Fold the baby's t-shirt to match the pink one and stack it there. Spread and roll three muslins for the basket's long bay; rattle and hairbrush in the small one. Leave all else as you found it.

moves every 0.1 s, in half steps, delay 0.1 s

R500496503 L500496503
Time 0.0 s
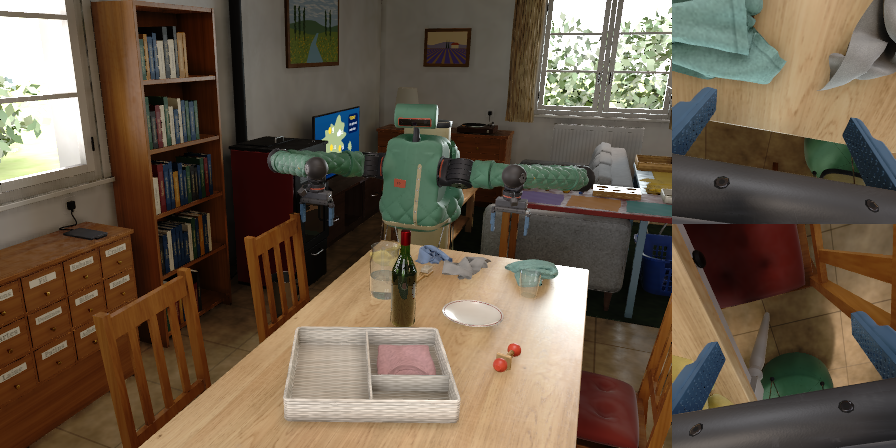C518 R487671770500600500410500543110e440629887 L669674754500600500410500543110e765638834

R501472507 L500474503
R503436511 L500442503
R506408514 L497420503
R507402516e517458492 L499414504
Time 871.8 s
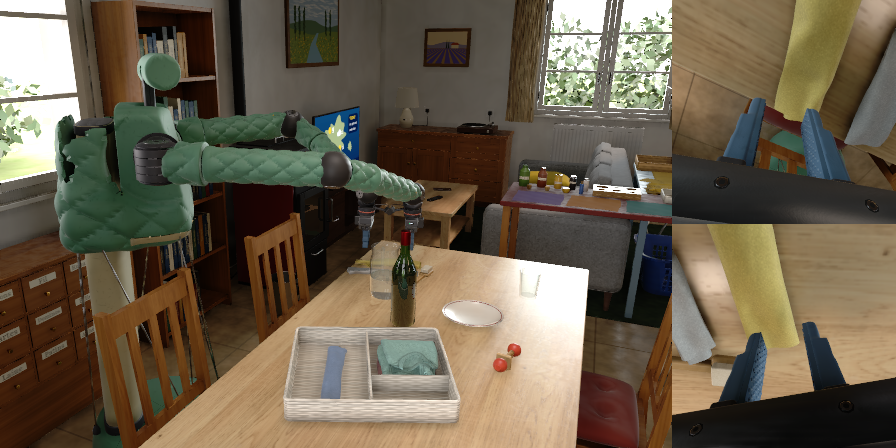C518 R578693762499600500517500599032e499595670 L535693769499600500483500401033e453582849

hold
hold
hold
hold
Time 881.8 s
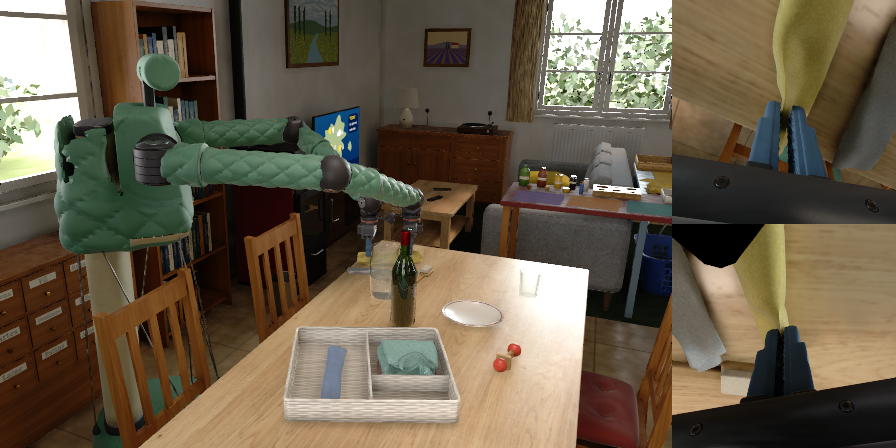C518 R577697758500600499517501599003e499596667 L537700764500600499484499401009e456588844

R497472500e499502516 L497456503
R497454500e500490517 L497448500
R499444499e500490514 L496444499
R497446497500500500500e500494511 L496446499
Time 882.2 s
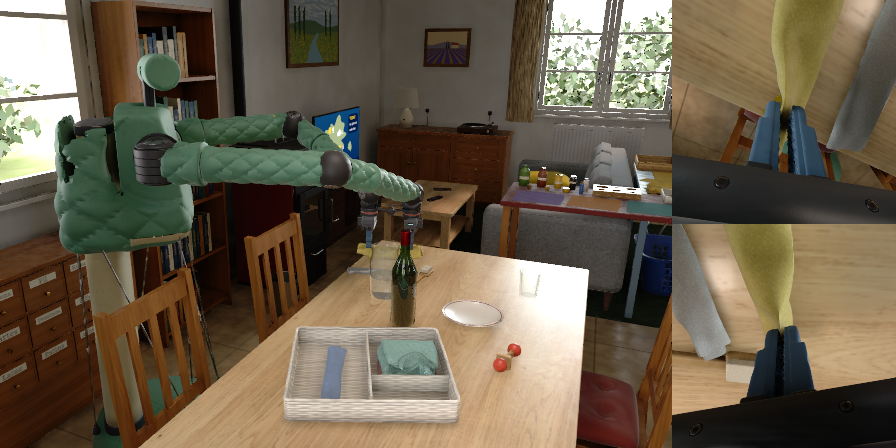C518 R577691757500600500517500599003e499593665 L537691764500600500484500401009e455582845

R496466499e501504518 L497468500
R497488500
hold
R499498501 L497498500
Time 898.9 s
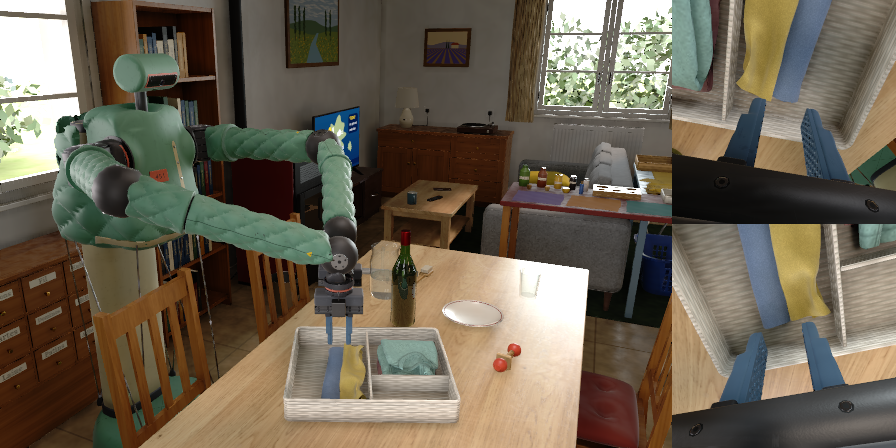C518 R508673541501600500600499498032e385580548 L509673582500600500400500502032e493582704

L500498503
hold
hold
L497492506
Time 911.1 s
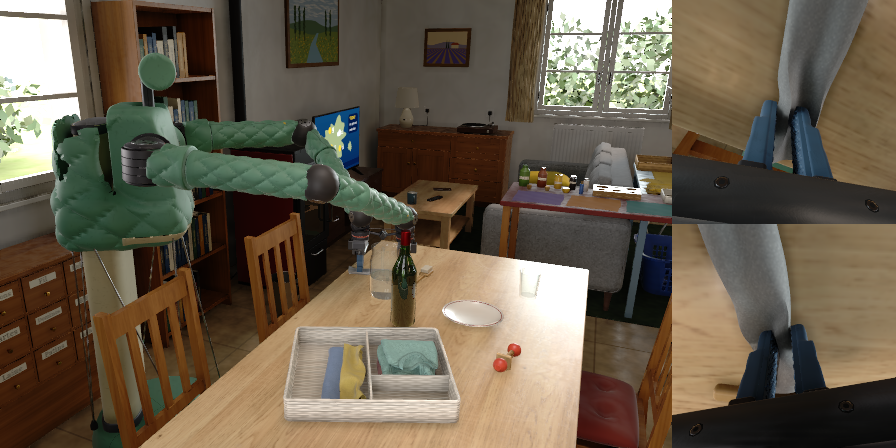C518 R569710736500600497516503599014e490601652 L528710743500600497483497401014e467589835

R496502493500500500496 L496504496500500500495
R496502493 L494504494
R496502493500500500495 L494506494501500501494
R496502493500500500495 L496506496501500501494
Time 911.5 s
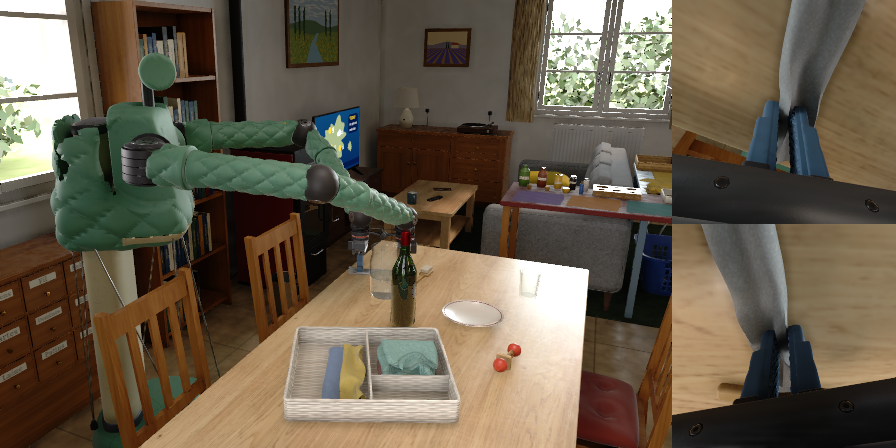C518 R569710735500600497516503599010e490601651 L528710742500600496484496401011e467589835

R497502494 L496504496500500500495
R499500496 L494504497500500500495
R499494499 L496498499501500499495
R497486500503500500500 L497488503
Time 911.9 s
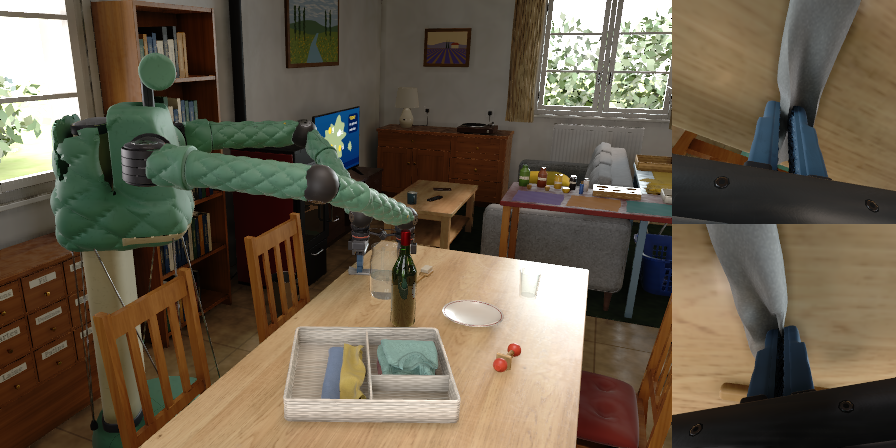C518 R569710734500600497516503599003e490601650 L528709741499600497484497401009e468590834

R499482501 L496486504503500500500
R499486501
hold
L497496503
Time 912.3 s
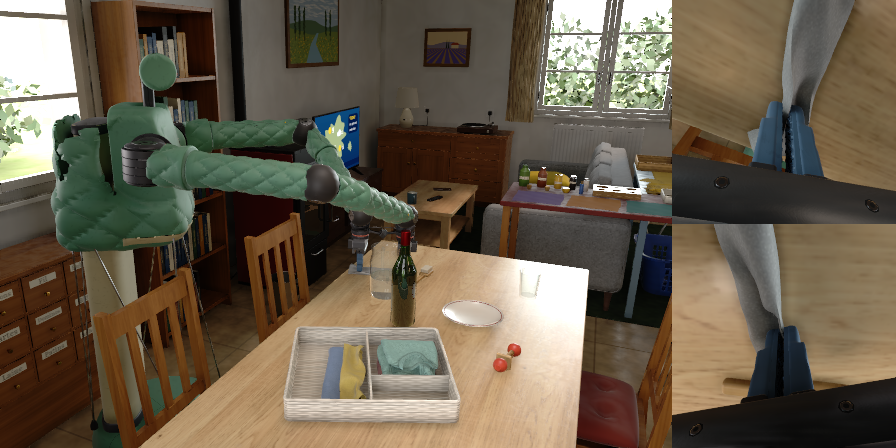C518 R569708734499600498516502599003e490600649 L528708741499600498484498401005e468588834

L499496501500500500490
R499486501 L499486501
R499468501501500499500 L497470503501500499500
R499454501e501492510 L497456503e501484493
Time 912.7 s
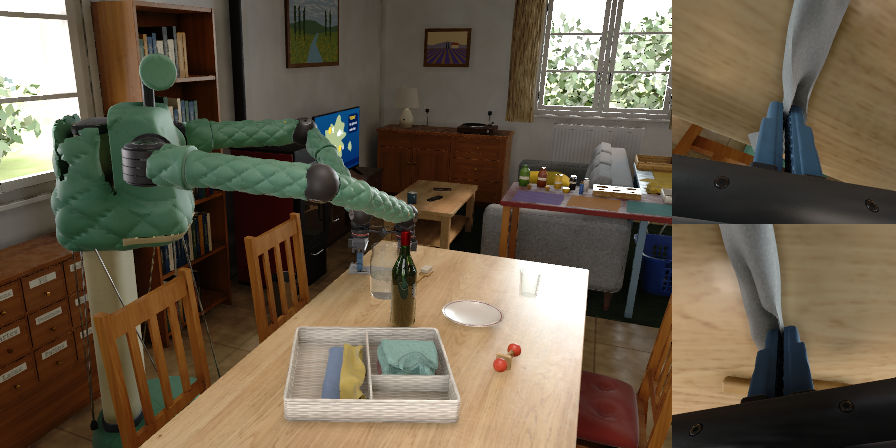C518 R569707735499600498516502599003e490600649 L528707741499600498483498401004e468588834

R496452501503500500500e503488511 L496452501503500500500
R497454503 L497452503
R499456504 L499458504
R500458506 L500460506
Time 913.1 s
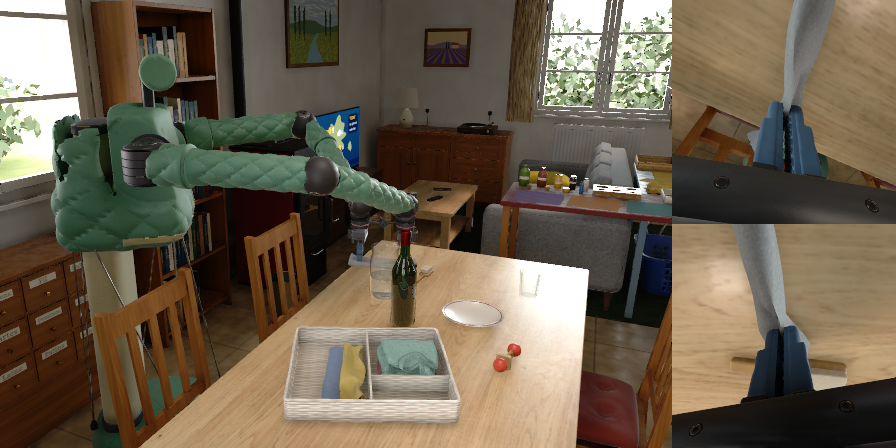C518 R569697735500600500516500599003e490594646 L528697742500600500484500401004e467581835

R500460506 L500460506
R499458504 L497458506
R499458504 L497458506e500488497
R499466504 L499466504e501496496
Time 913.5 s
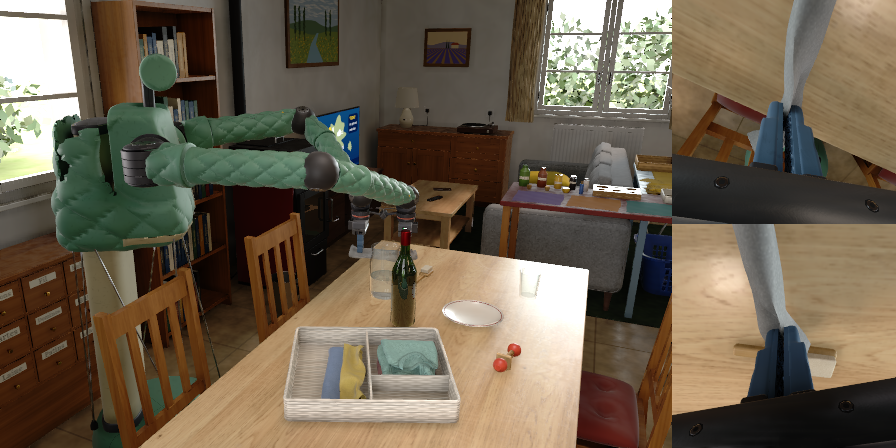C518 R569689736500600500516500599003e490590645 L528689743500600500483500401004e465577838

R497482503 L499482501e504510493
hold
hold
hold
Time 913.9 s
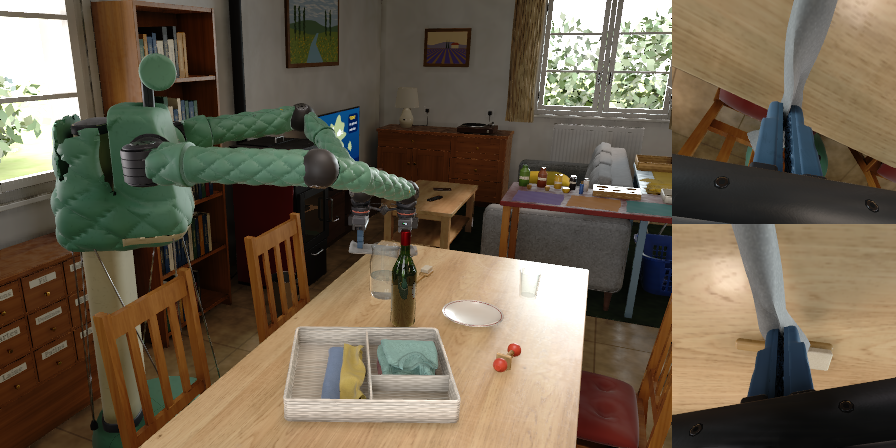C518 R569686736499600500516500599003e490588645 L528686743500600500484500401004e465574838

hold
R493488501 L493488501
R487480501 L487480501
R479468501e500494506 L479468501
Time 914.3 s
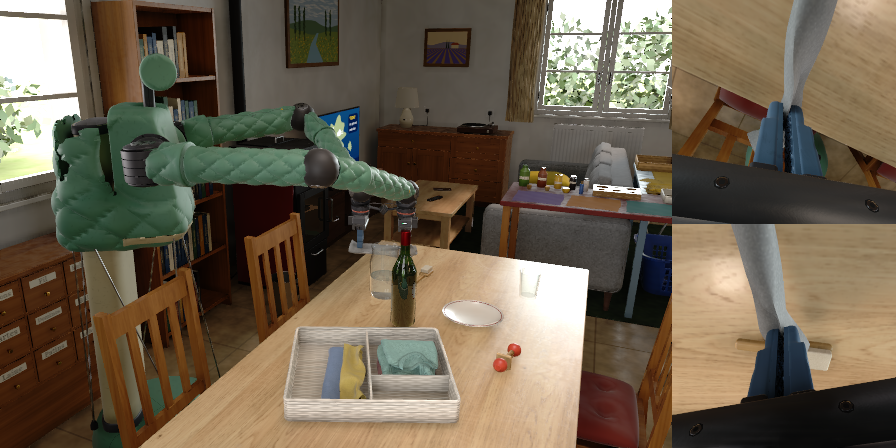C518 R568685736499600500516500599003e490588645 L528685743500600500484500401004e465573839

R472456503e499484501 L470456504
R462442504500502500500e497478494 L463442506
R455436503e496474490 L455438506500502500500
R451432504500502500500 L452432508
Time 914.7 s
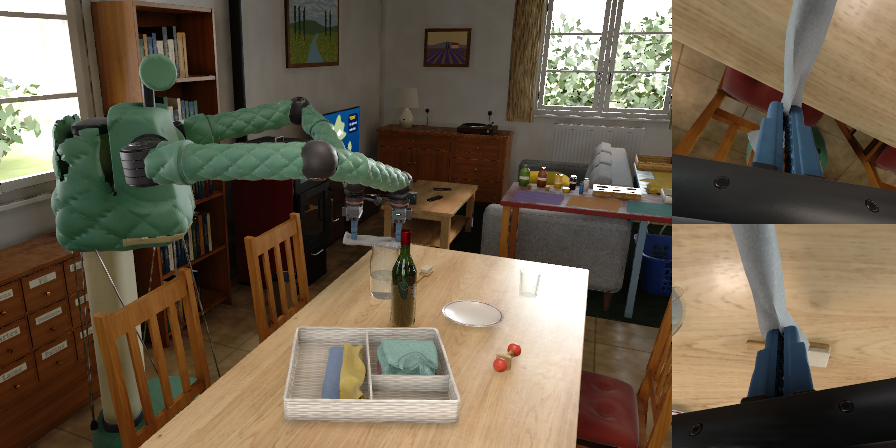C518 R562675737500600500517500599003e489581641 L521675744500600500483500401004e462567842

R449434506500502500500 L449436508501502501500e484470518
R449436506500504500500 L448436510501504501500e483470520
R446438506 L448438510e480474525
R443442506499504501500 L446442511499504501500e479478527
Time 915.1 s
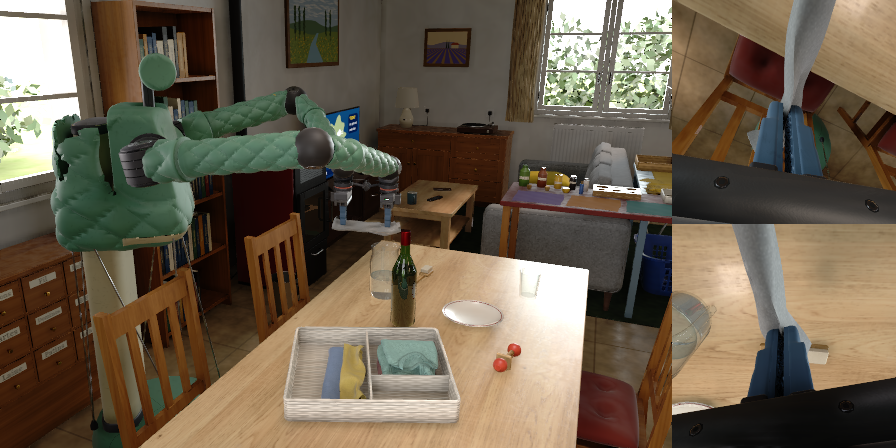C518 R551662738501600500519499598003e486572635 L511662746500600500481500402004e457557848

R443444506499506501500 L446444514499506501500e477476525
R441442506500508500500 L442444516500508500500
R439446504500510500500 L442446518501510501500
R438446503499512501500e493476493 L441446520501512501500
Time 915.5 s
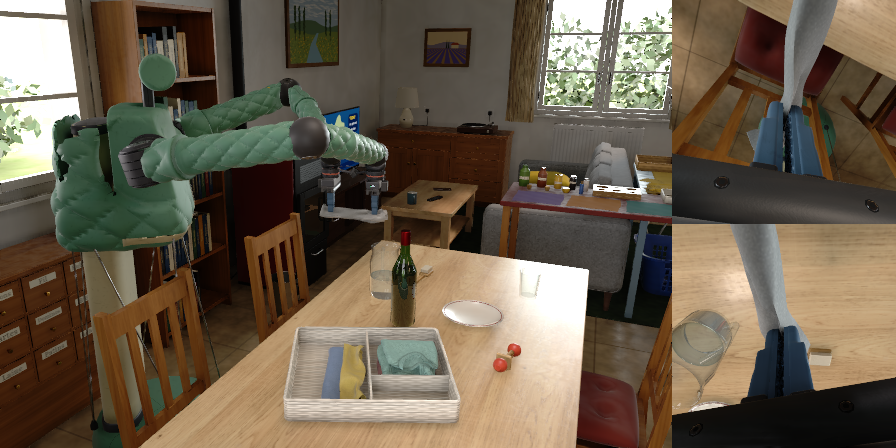C518 R539650739501600500524500597003e483564630 L499650749501600500476500403004e450549855

R435448503500512503500e493474496 L441448520500512500500
R432446503501514501500e490474490 L438450523500514500500
R432452503500516500500e492480492 L439454524500516503500
R439458501499514501500e493482496 L448458521500514503500
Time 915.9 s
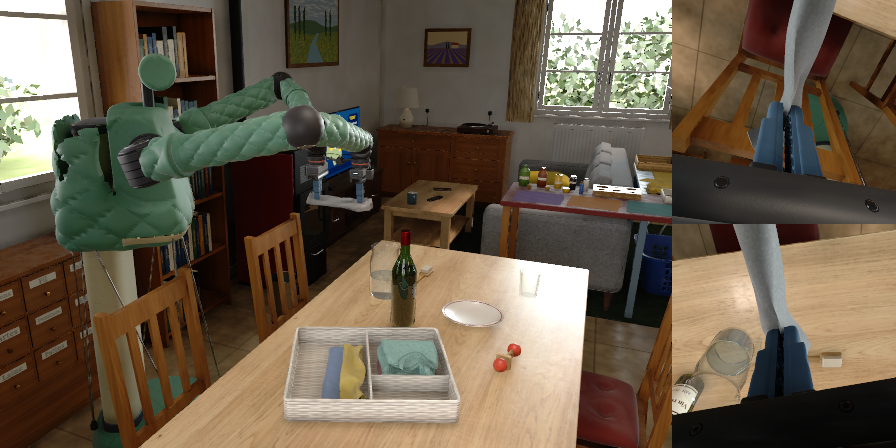C518 R527641739500600500532500595003e480556625 L488641753501600500468500405004e443543863

R448466501499512501500e494484497 L455464517500512500500
R465478501500510500500 L467478513500508500500
R477486500 L480486508501506501500
R489492500 L490494504
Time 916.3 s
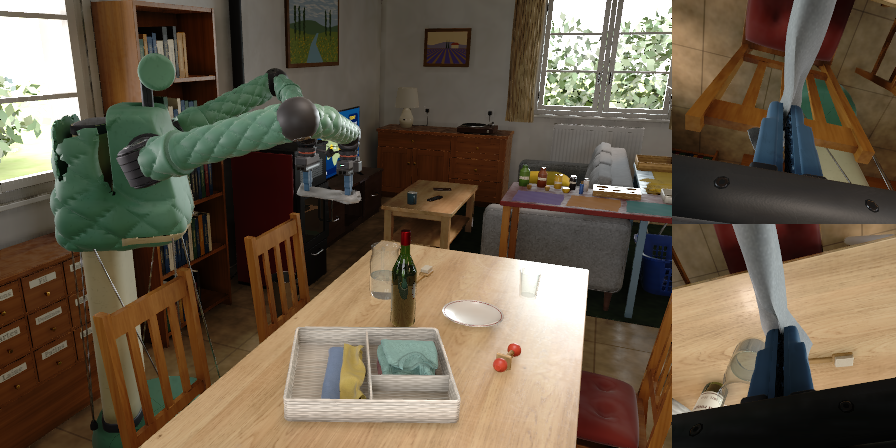C518 R516634740501600500541500591003e477551622 L478634757500600500459500409004e436540869

R496496499499502501500
hold
R499496499500500500500
L496496499
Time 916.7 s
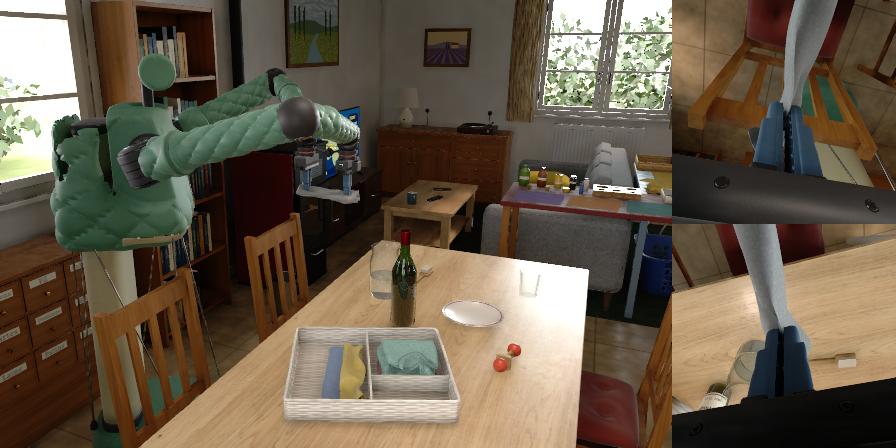C518 R516633740500600499542501591003e477550623 L478633757500600500459500409004e436540870

hold
hold
hold
R499498499 L497498497
hold
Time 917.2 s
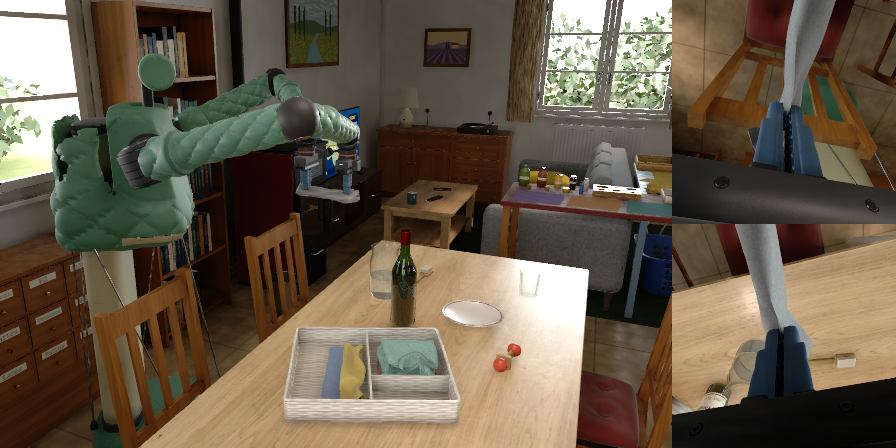C518 R516633740500600500541500591003e477550622 L478633757500600500459500409004e436540870

hold
hold
B500500497
B500500488
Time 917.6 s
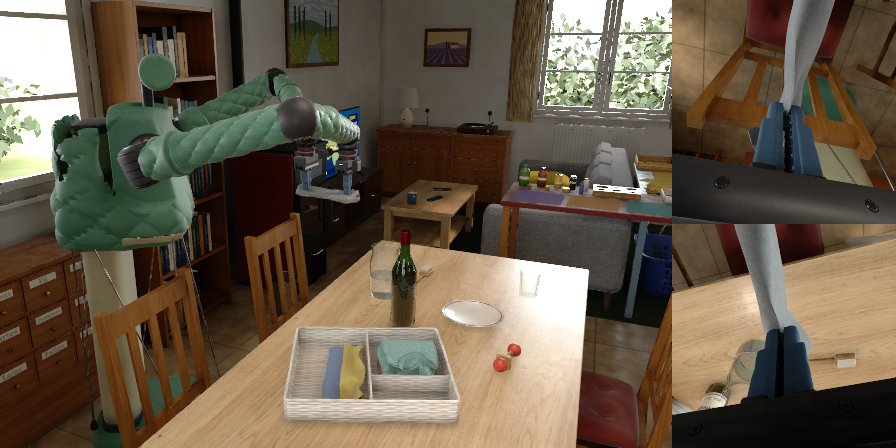C518 R516633740500600500541500591003e477550622 L478633757500600500459500409004e436540870

B500500476
B500500463
B500500451
B500500442
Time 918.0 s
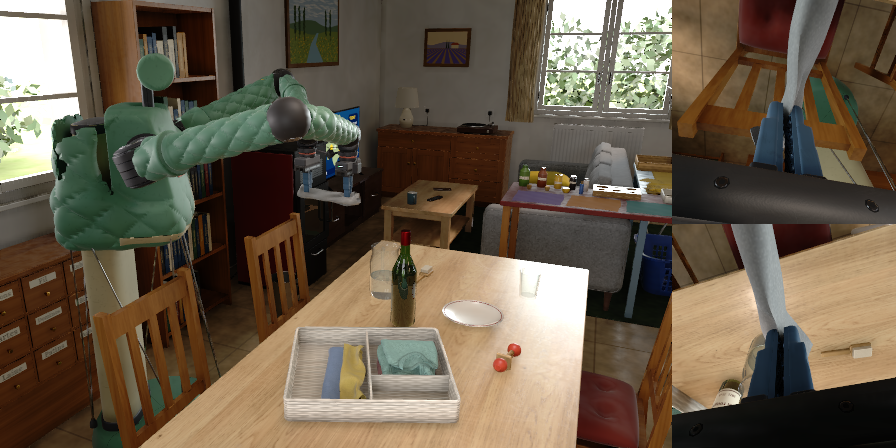C518 R516633728500600499547501588003e470550612 L480633747500600500453500412004e446540862

B500500433
B500500426
B500500422
B500500424
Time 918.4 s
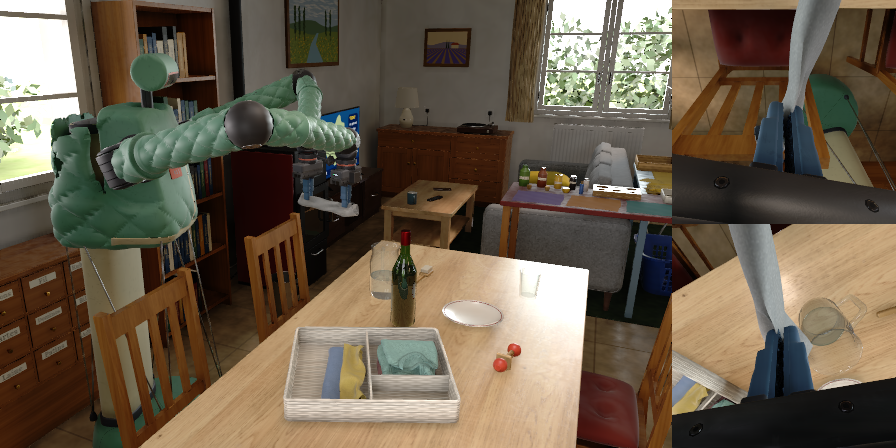C518 R514633697500600500561500579003e445550588 L481633722500600500439500421004e470540838

B500500423
B500500427
B500500434
B500500443
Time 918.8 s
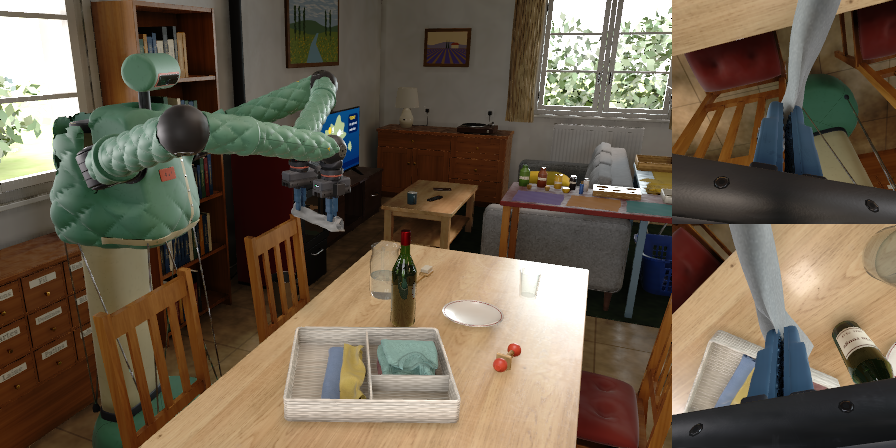C518 R501633652500600500579500561003e412550566 L475633685500600500421500439004e491540804

B500499453
B500499466
B500500478
hold
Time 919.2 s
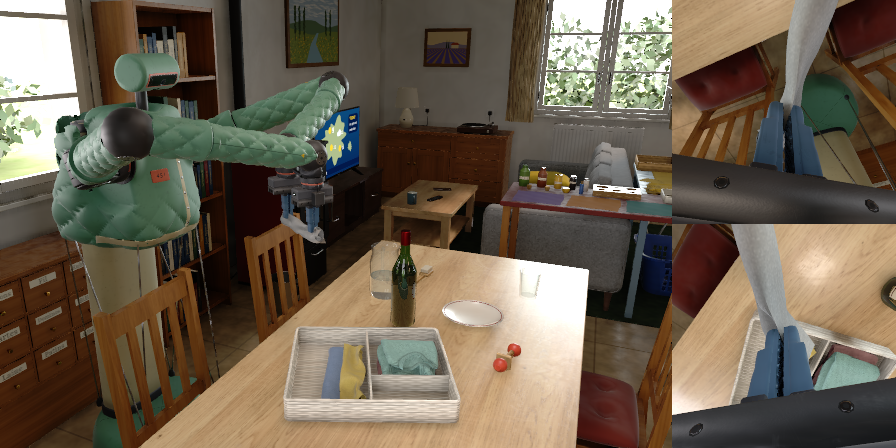C518 R488633628500600500587500550003e388550556 L468633664500600501413500450004e500540781

hold
hold
hold
hold
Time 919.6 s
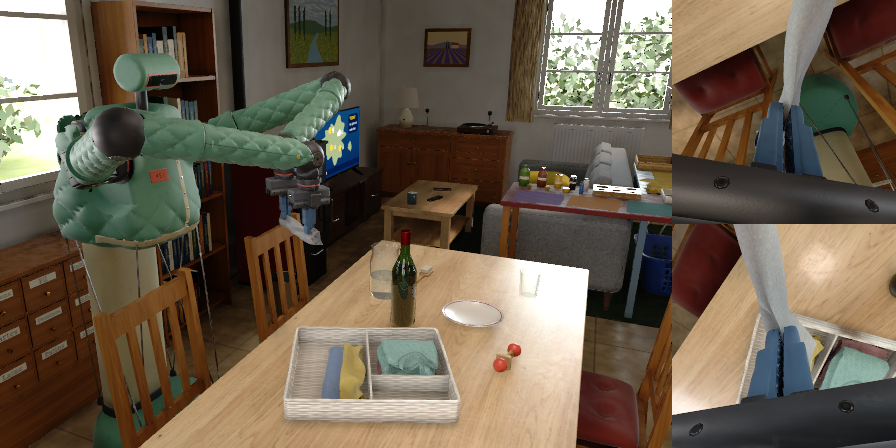C518 R487633626500600500588500548003e385550555 L467633662500600500412500452004e501540778

B500500500
hold
R497498497 L499498499
R497500492500502500500 L501500493500502500500
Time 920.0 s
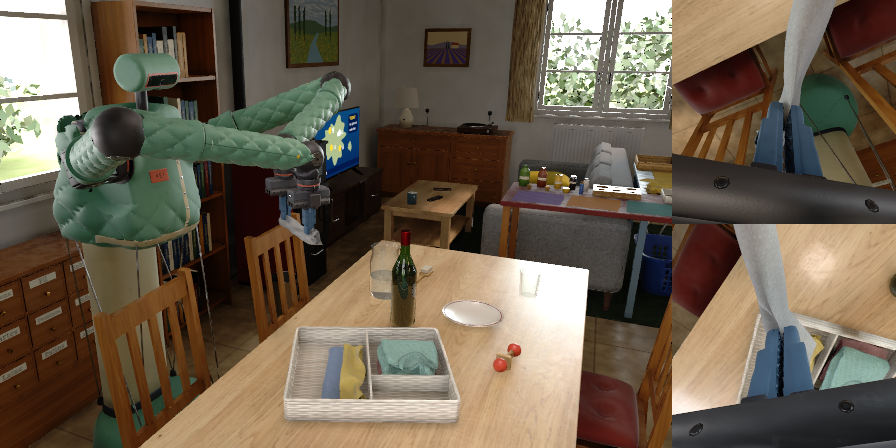C518 R487633626500600500588500548003e385550555 L467633662500600500412500452004e501540778

R499502479500506500500 L504502482500506500500
R500504463501508499500 L509504469500508500500
R499510445501510499500 L513508453500512500500
R497514432500514500500e483520483 L516514439499514499500
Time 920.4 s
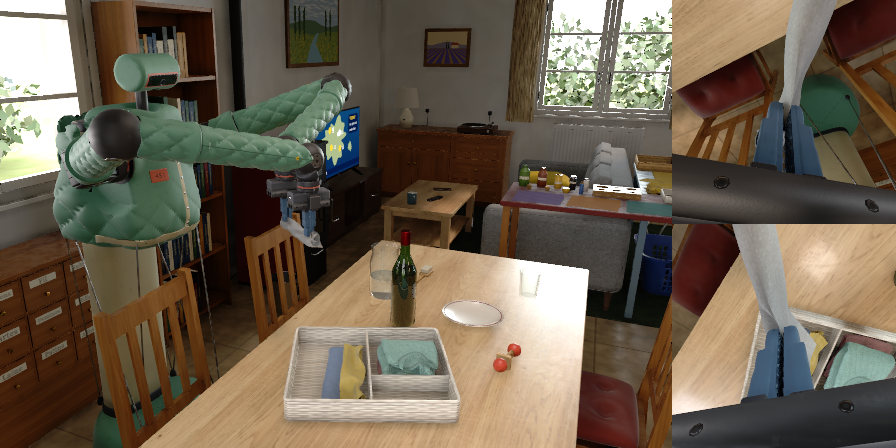C518 R487634621500600500589500545003e383552553 L468634659500600500411500455004e502541774

R497518424500516500500e482518484 L517518432499516499500
R500520421499516499500e483524483 L518520431500516500500
R499524419499516499500e486532483 L520524429500516500500
R499526422499516499500e489528486 L520526429499516499500
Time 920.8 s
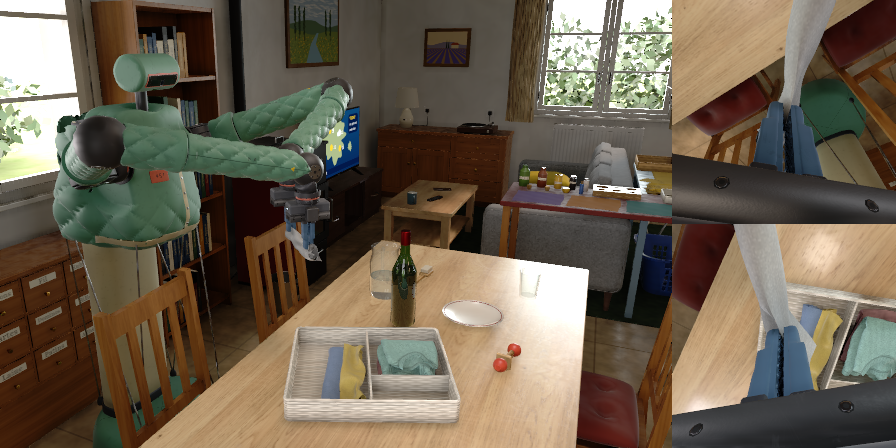C518 R487638608500600501593500536003e377555549 L472638646500600500407500464004e503545761

R499528425500516500500e490528487 L518530431499516499500
R499528428500514500500e494530489 L518530434499514499500
R499530431497512500500e496532490 L517532435499514499500
R499532431497512500500e501532493 L517534435499514499500
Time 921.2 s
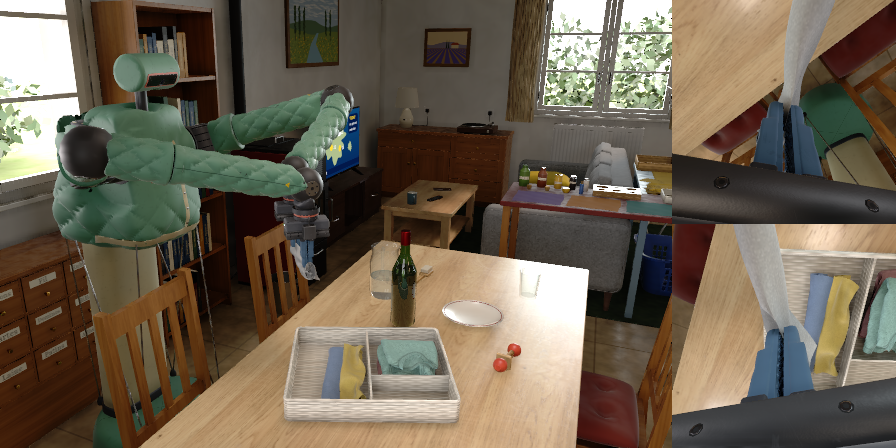C518 R487645588500600501597500524003e371559545 L477645629500600501403500476004e503551747

R499534434499512499500e501532493 L516536439500512500500
R499538436499512499500e501534493 L516538439500512500500
R497542438499512499500e507534496 L514542441499512499500
R499544436500512500500 L513546439499510499500
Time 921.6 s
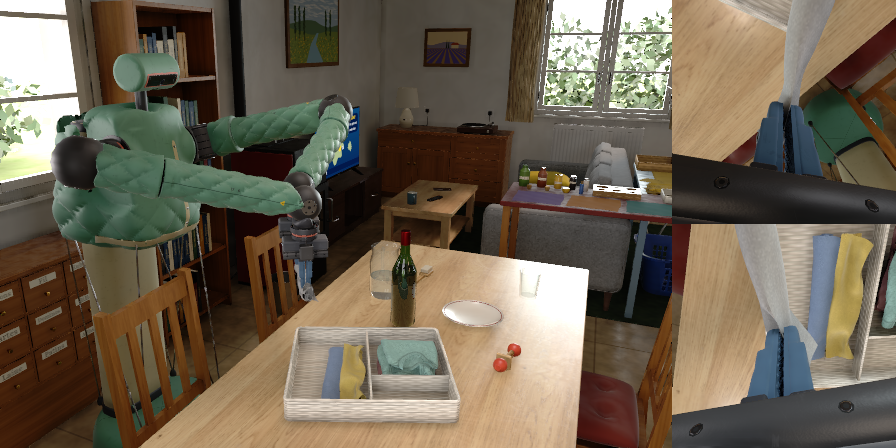C518 R487653573500600500599500515003e368564542 L481653614499600501401500485004e502558733

R499546439500510500500 L514548441499510499500e486554429
R499550439497510500500 L514552441499510499500e483556426
R499552442497510500500 L511554443499510499500e482558431
R499554442499510499500 L511556443499510499500
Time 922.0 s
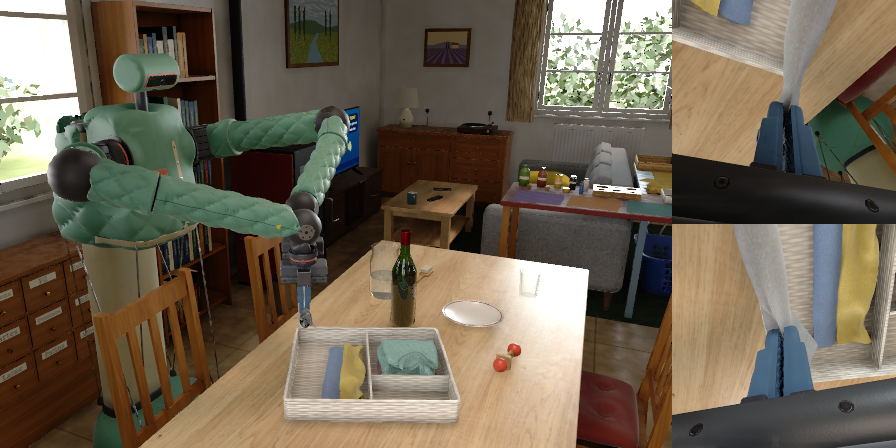C518 R487664559500600500600500507003e366570540 L484664601500600501400500493004e499567720

R496558445500508500500 L511558446499508499500
R496556448500508500500 L509556449499508499500
R499546459499506499500e525538506 L506548458499506499500
R499538467499504499500e524530507 L504540467500504500500
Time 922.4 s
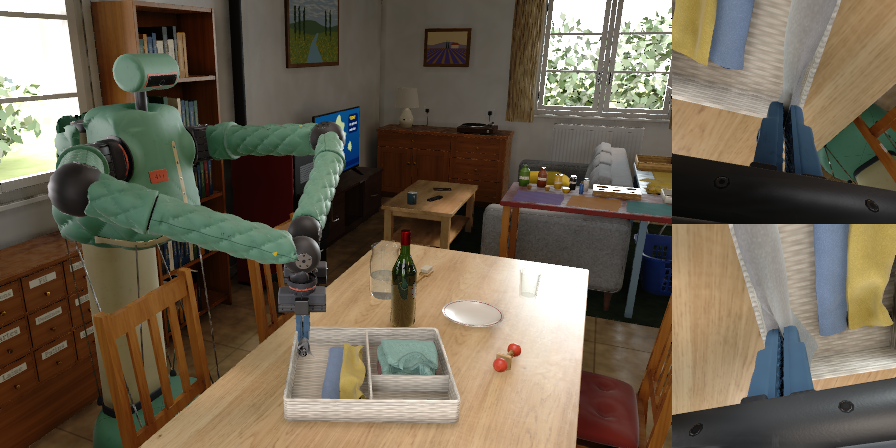C518 R486677547500600501600500501003e366578539 L486677589500600501400500499004e495578708

R499524479499504499500 L503526480500504500500
R497516489 L501516490
R499504496 L501506496
R499500499
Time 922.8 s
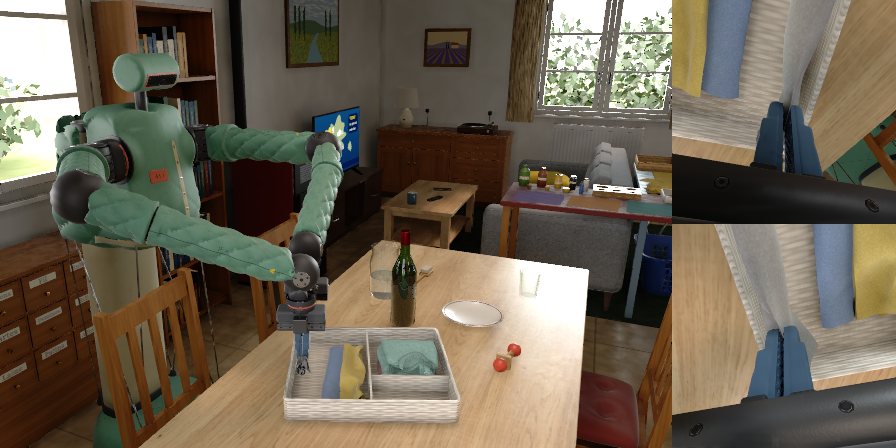C518 R486684541500600500600500498003e367581539 L487684583500600501400500502004e493584703

hold
hold
hold
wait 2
R500494506 L500496506
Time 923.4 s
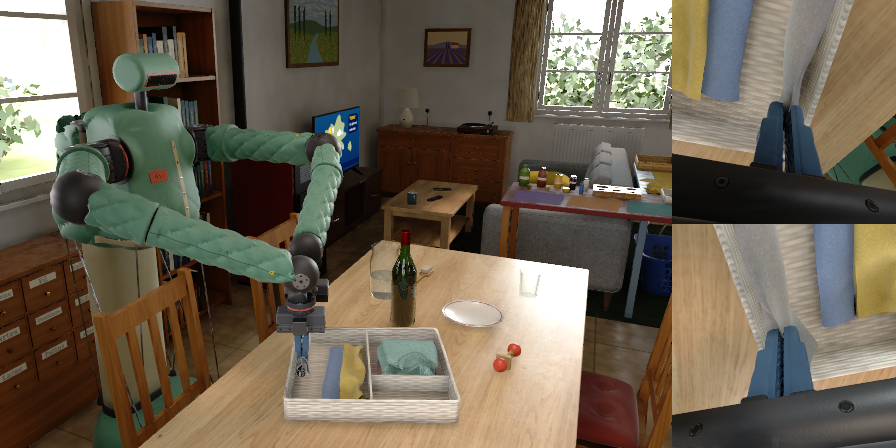C518 R486685541501600500600499498003e367581539 L487685582500600501400500502004e493585702

hold
L501496504
hold
hold
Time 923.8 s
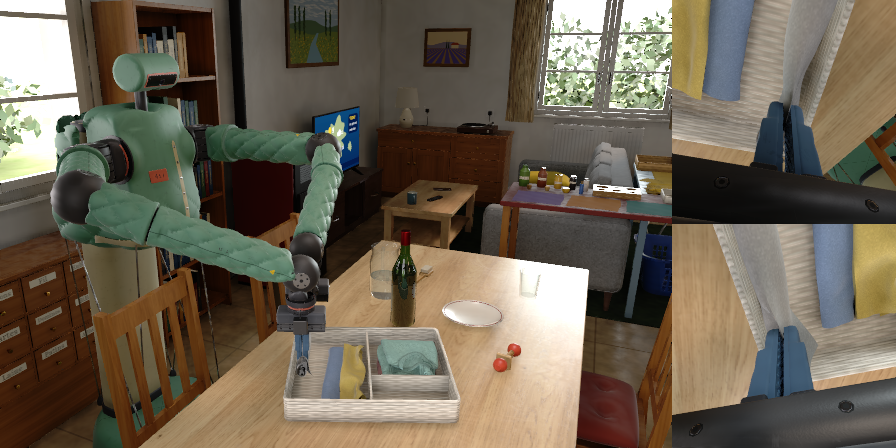C518 R486684541501600500600499498003e367581539 L487684583500600501400500502004e493585702

R499508501500500511500 L497508503499500510500
R497518503501500524500 L496518504500500523500e497558494
R500524503500500528500 L500524506500500528500e496568493
R499524501499500530500 L499524504500500528500e493568490
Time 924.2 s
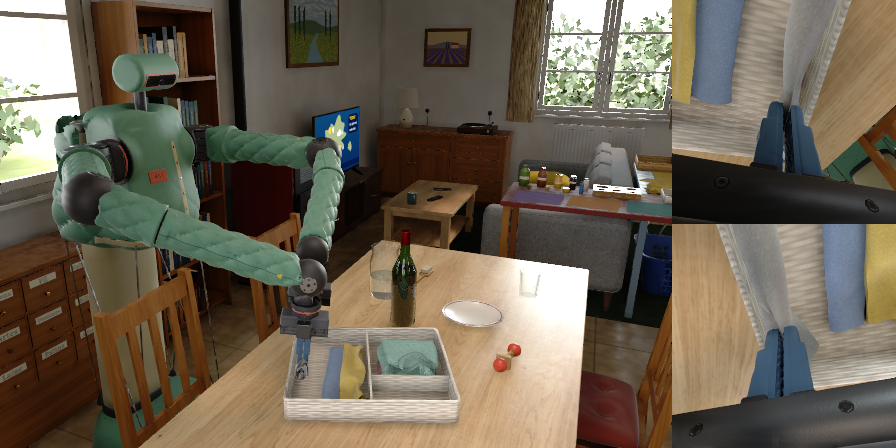C518 R486687541492600501600508498003e372582541 L487687583492600501400492502004e493589703

R496520501499500527500 L494522503500500525500
R492522503499500524500 L492522503500500525500
R492520503500500523500 L492520503500500523500
R494520503500500523500 L493522504500500523500
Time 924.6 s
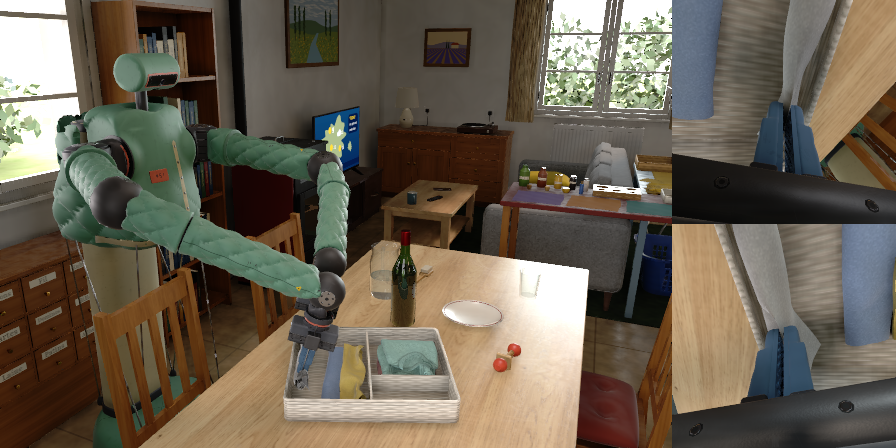C518 R485693541471596501596529498003e383586547 L486693583470595501405470502004e493600704

R496526501499500521500 L494526503500500523500
R499528501499500518500e565544545 L500530503500500517500
R510526501499500504500 L511526503499500501500
R523518503497498489500 L523520503499500487500e483512475
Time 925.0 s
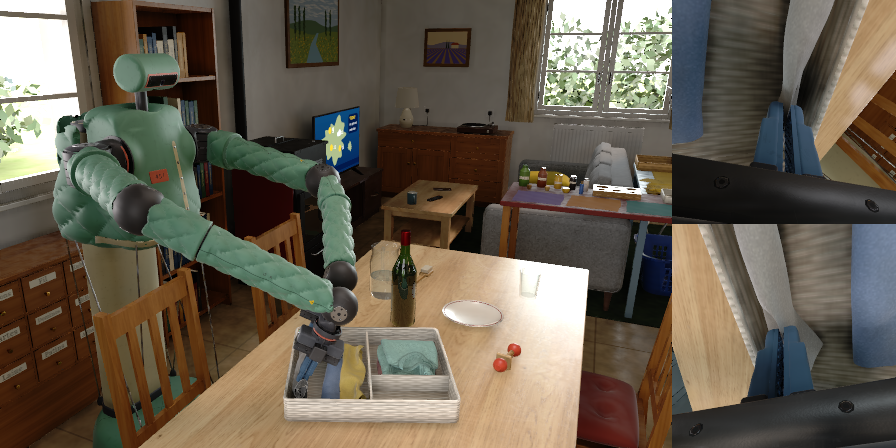C518 R485700541458591501591542498003e393592553 L486700583457590501410457502004e492610703

R521514501499500479500 L523512503500500480500e484496473
R516508501499500476500 L516508501500500477500
R511510500499500476500 L513510504500500475500
R514508503499500476500 L514508503500500475500
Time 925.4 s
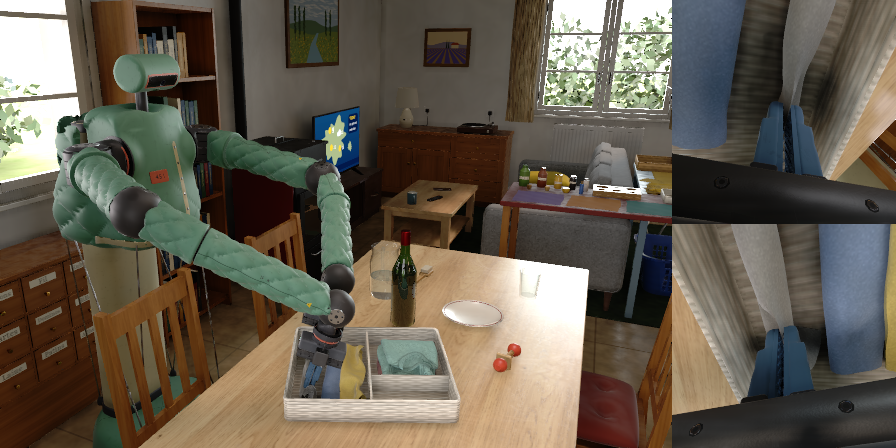C518 R490703541471596500596529498003e391593552 L490703583471596501404471502004e492608702

R511508503500500477500 L511508503500500477500
R508504500500500477500 L510506504499500479500
R507504501500500477500 L508504503499502479500
R506502503500500480500 L508504503500502480500
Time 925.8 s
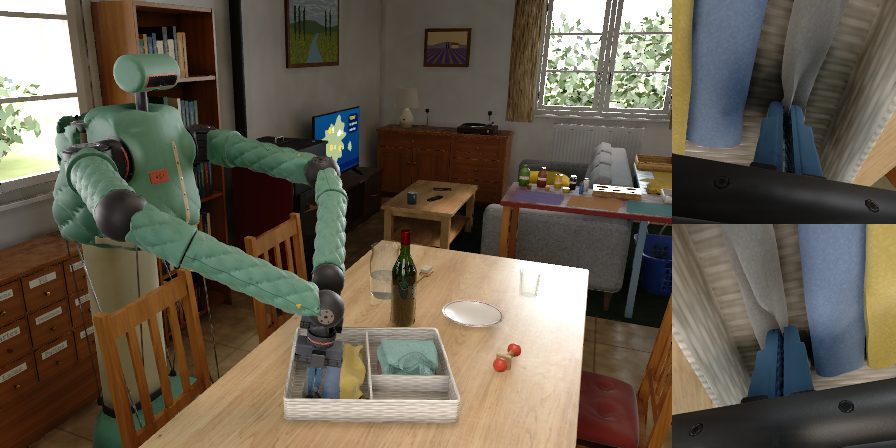C518 R492706541487599500599513498003e385594548 L493705583487599500401487502004e492603702

R504500501499500487500 L501502504501500487500
L500500503500500494500
R500498503
hold
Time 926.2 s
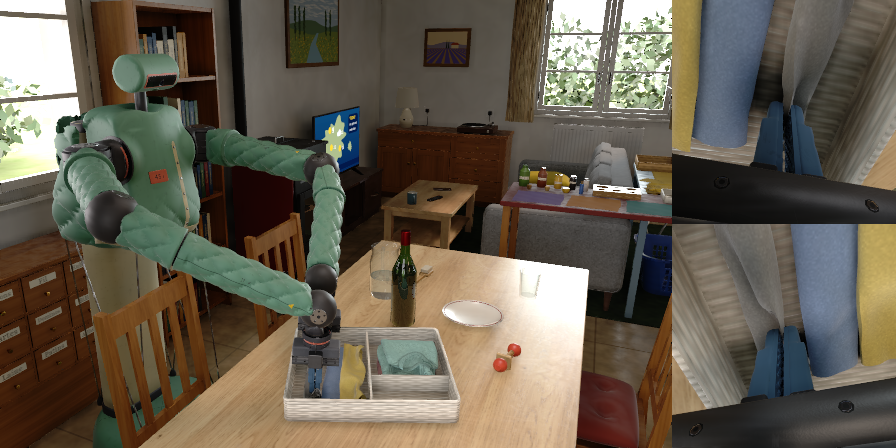C518 R493706541495600500600505498003e381594545 L494706583495600500400495502004e491601700

hold
hold
R499496501500500500504
R499496501
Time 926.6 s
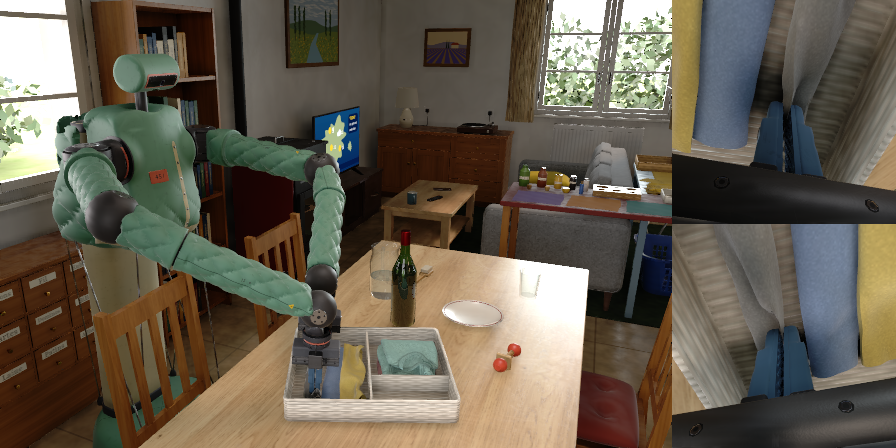C518 R493706541495600500600505498003e381594545 L494706583495600500400495502004e491601700

R499496501500500500506 L499496504500500500510
R497496503 L497496503500500500505e487512482
R497496503500500500497
hold
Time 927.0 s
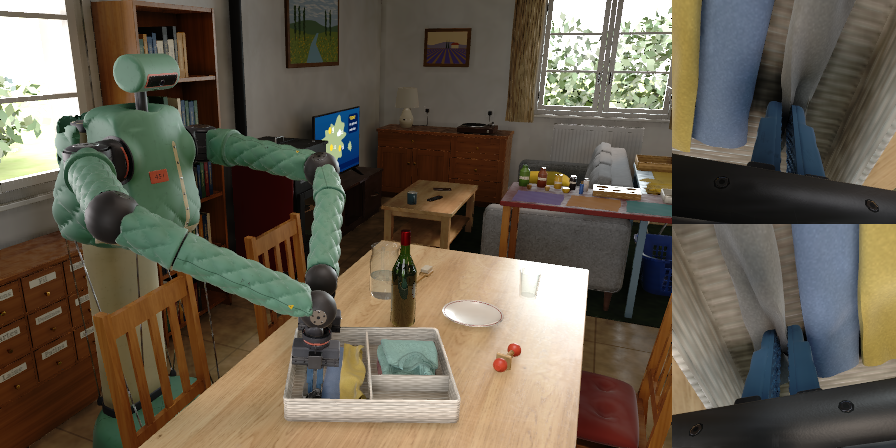C518 R493706541495600501600505498009e381594545 L494706583495600500400495502014e491600700

R497496503500500500505
L499496504500500500497
hold
L500496503500500500505
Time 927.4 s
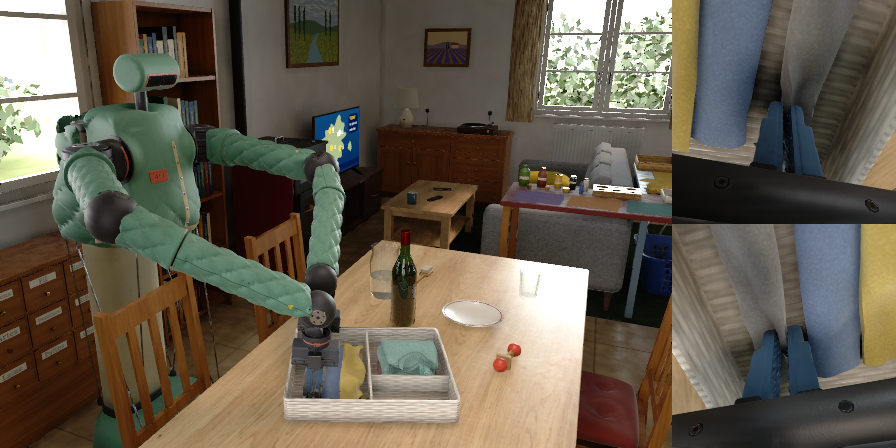C518 R493706541495600501600505498008e380594545 L493706583495600501400495502004e491600700

hold
hold
L497496503499500499497
hold
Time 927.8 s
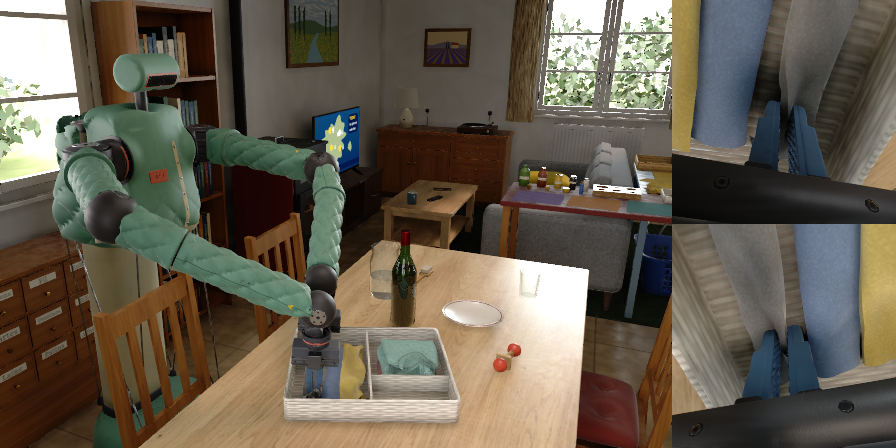C518 R493706541495600501600505498008e380594545 L494706583495600501400495502009e491600700

L500496503
L500496503500500500504
hold
hold
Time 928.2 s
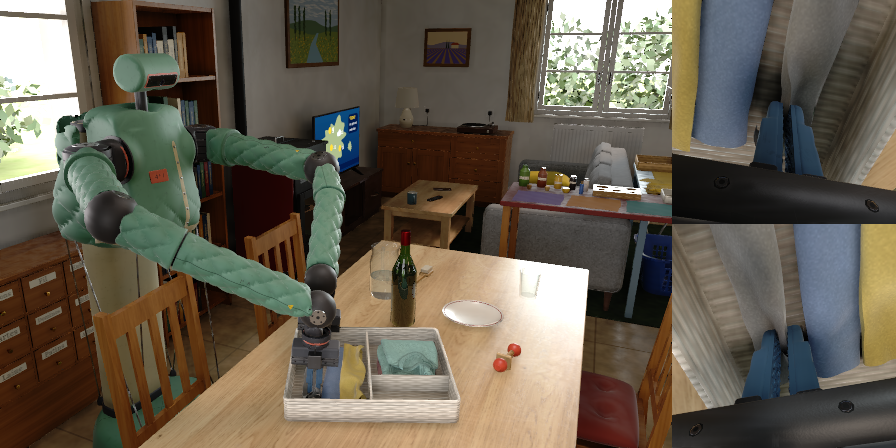C518 R493706541495600501600505498008e380594545 L494706583495600500400495502005e491599700

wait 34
R499496501500500500503 L499498501500500500505
R499494501 L497496503
hold
L500494503500500500497
